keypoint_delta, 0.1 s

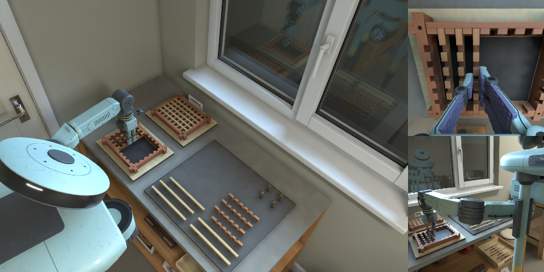R -299 1195 1036, 0 100 0, 69 0 -72, 9. Base. Camera 1250, 3 75 66, 100 -4 0

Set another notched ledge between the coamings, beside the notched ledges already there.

R500502500493500507507500493 B500500500
